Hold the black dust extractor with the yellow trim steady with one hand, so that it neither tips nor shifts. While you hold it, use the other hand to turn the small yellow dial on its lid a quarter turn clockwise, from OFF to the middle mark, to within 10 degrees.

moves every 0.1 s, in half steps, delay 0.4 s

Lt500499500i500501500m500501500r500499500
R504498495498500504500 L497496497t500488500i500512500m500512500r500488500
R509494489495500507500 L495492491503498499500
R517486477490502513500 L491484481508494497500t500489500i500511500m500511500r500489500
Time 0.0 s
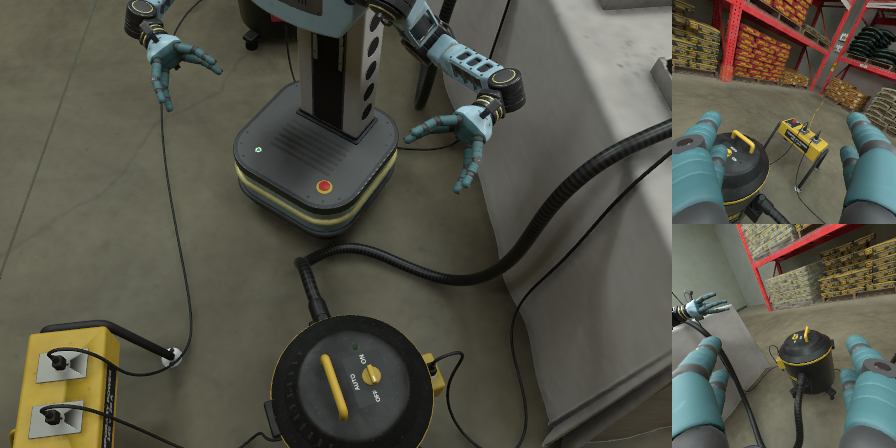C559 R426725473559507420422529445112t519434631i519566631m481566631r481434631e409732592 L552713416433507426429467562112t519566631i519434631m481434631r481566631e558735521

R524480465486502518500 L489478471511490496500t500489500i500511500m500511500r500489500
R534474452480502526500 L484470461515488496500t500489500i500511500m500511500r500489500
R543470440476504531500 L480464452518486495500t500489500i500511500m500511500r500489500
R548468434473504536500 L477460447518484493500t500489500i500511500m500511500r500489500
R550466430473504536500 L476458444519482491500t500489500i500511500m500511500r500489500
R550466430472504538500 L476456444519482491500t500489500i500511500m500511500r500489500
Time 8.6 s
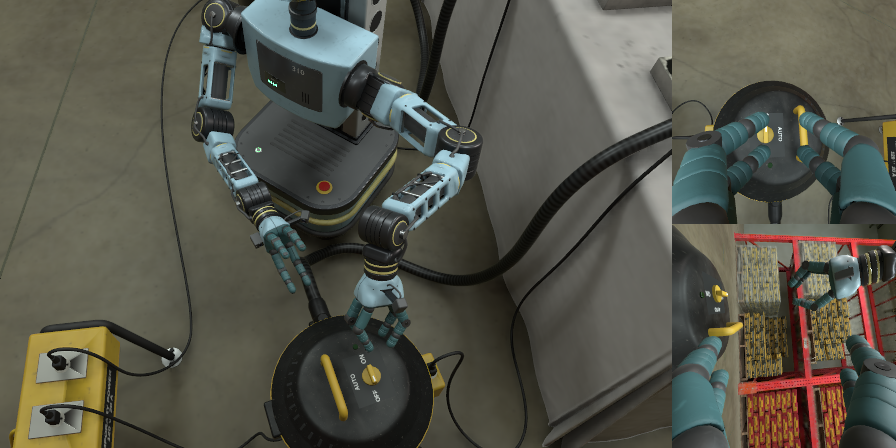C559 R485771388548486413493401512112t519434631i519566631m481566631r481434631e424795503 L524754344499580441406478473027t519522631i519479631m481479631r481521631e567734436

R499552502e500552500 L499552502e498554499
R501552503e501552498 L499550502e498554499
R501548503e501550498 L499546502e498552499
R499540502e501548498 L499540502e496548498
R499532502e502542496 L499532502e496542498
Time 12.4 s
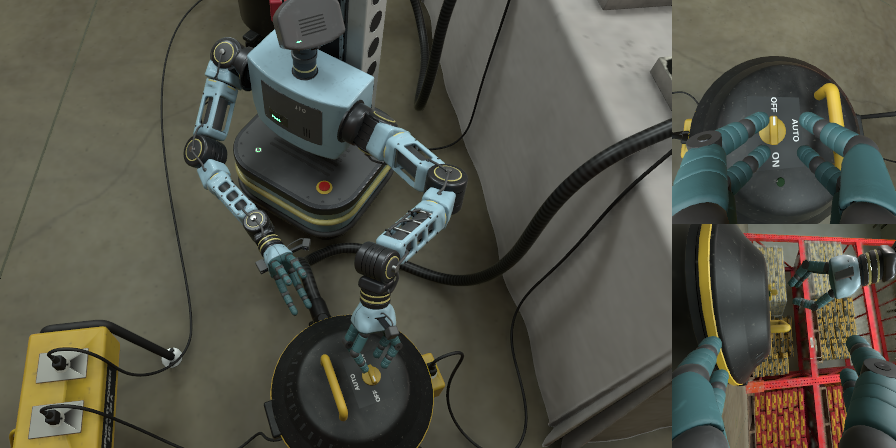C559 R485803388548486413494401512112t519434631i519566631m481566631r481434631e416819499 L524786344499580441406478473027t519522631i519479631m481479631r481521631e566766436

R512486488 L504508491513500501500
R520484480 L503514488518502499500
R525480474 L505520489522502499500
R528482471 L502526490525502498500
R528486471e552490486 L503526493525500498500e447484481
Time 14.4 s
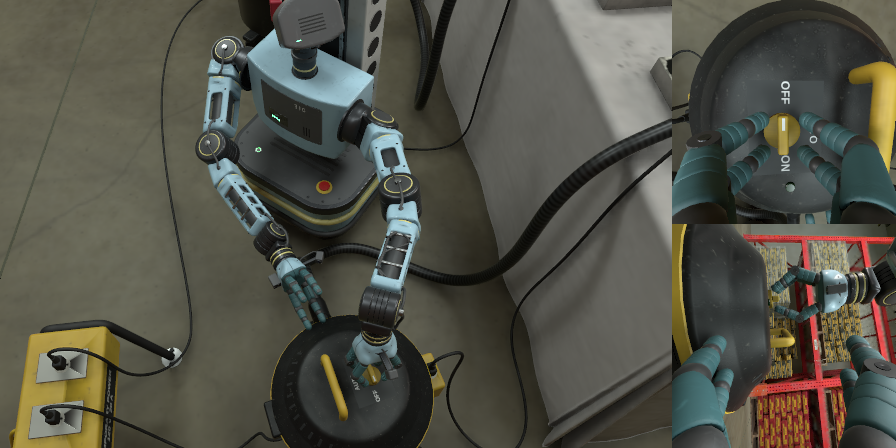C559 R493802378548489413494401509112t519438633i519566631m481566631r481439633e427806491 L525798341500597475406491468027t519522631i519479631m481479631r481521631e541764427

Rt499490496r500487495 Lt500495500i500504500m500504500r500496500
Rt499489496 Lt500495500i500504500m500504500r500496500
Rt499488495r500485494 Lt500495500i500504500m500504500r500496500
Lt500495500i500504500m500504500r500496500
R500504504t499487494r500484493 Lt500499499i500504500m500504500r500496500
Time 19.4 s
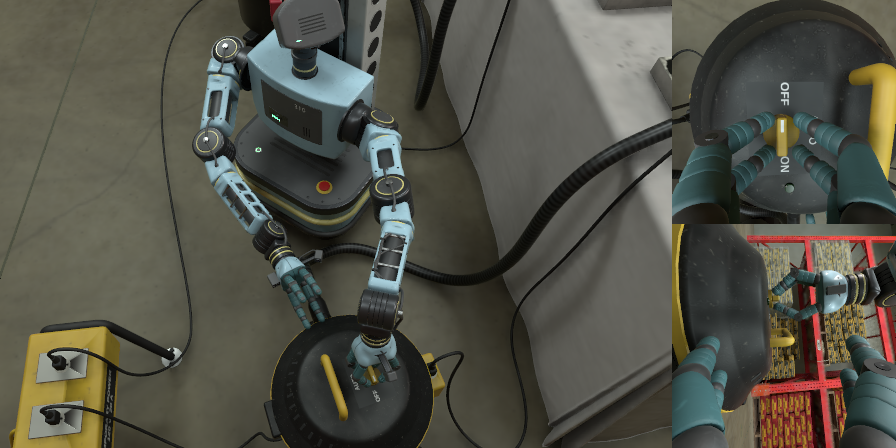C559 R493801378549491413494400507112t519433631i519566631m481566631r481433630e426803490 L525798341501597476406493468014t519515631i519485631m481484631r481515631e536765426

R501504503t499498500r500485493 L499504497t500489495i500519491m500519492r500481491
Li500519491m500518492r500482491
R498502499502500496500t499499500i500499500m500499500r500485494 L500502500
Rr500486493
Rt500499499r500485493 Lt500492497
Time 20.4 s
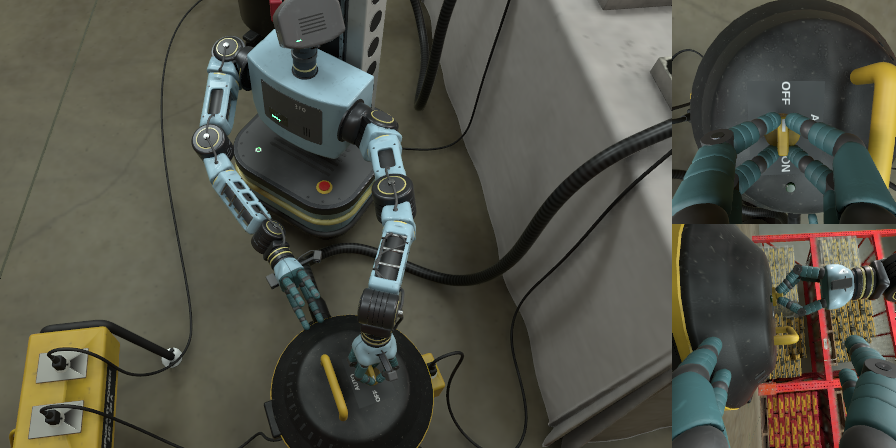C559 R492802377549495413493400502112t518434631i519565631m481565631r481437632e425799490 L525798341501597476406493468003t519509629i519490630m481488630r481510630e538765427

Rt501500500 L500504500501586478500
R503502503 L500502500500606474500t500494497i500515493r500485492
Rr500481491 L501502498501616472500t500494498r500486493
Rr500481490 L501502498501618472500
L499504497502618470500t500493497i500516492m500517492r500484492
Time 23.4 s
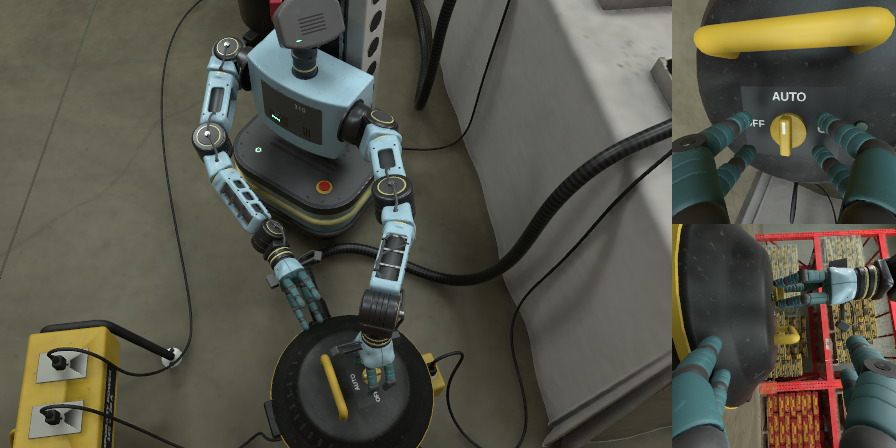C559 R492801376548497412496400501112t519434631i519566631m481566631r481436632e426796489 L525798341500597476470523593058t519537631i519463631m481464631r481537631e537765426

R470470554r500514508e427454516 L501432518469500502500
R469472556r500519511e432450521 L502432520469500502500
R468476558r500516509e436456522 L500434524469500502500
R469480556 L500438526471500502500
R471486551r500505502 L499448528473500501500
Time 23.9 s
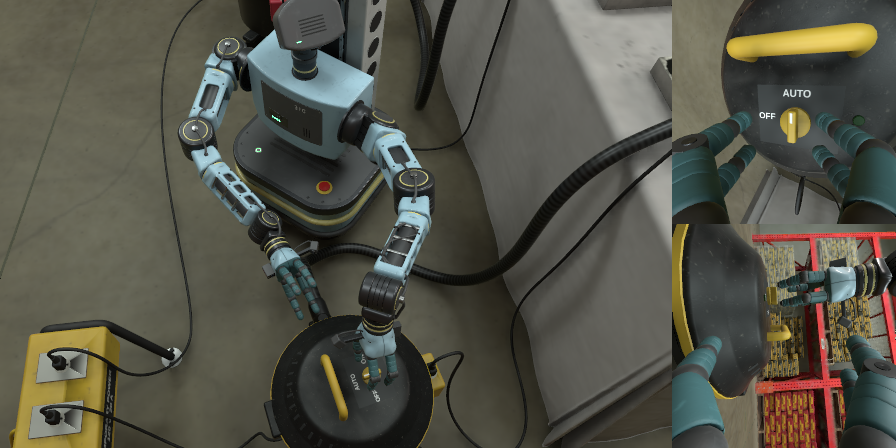C559 R489798383548495413495400504112t519434631i519566631m481566631r481415620e417793490 L525790341500593464470534589058t519537631i519463631m481463631r481537631e548761430

R477488542 L500458526478500501500
R481490533 L501468522482500501500
R488494523 L500478515
L500488509
hold
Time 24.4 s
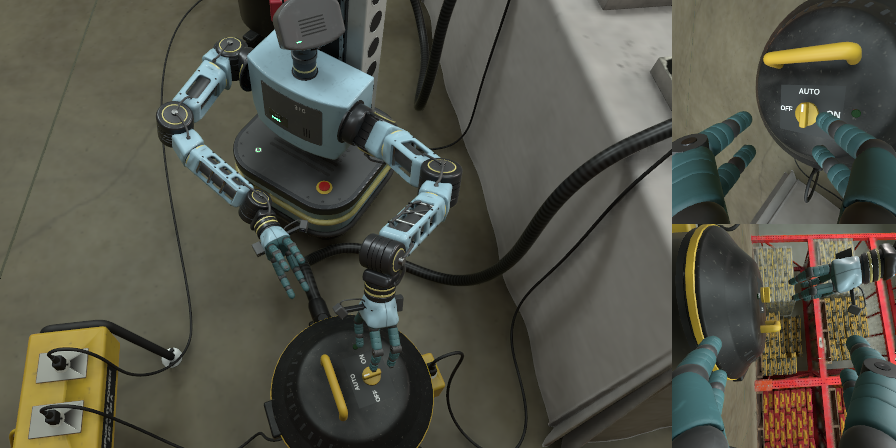C559 R483793394548495413495400504112t519434631i519566631m481566631r481433631e403784495 L526777346499583444469553579059t519537631i519463631m481463631r481537631e563760436

hold
hold
hold
hold
L500500500
hold
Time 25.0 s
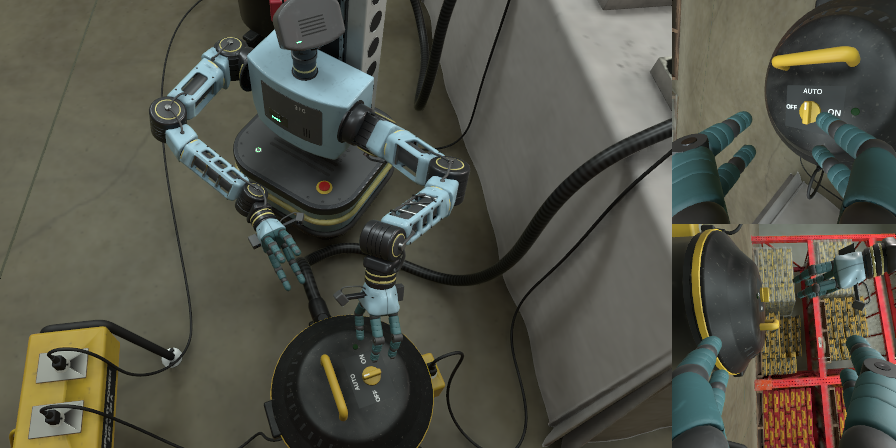C559 R481792398548495413495400504112t519434631i519566631m481566631r481434631e399782497 L526774348498579439469557576059t519537631i519463631m481463631r481537631e567761439

hold
R500498500
hold
hold
hold
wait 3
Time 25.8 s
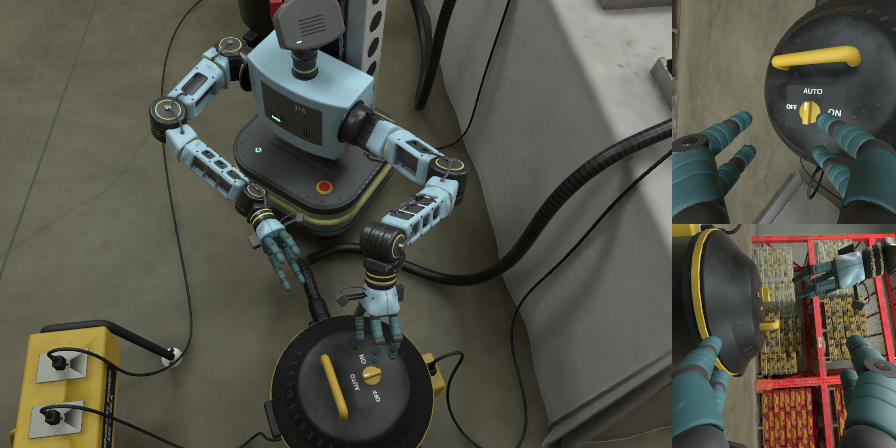C559 R481792398548495413495400504112t519434631i519566631m481566631r481434631e399782497 L526774348498579439469557576059t519537631i519463631m481463631r481537631e567761438

hold
hold
hold
hold
hold
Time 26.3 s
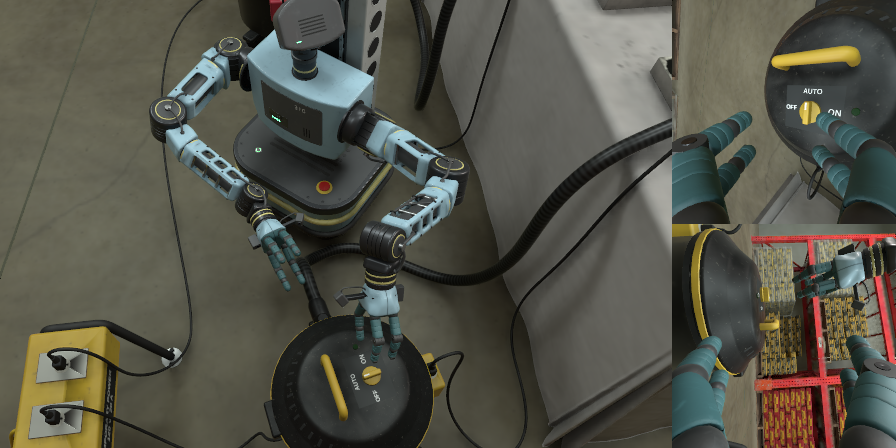C559 R481792398548495413495400504112t519434631i519566631m481566631r481434631e399782497 L526774348498579439469557576059t519537631i519463631m481463631r481537631e567761438

done
